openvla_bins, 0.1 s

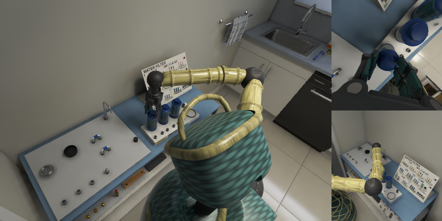R -75 5 1069, -12 67 73, 91 37 -20, 50. Camera 986, 11 -67 -73

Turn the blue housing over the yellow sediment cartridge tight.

128 127 127 133 102 100 115
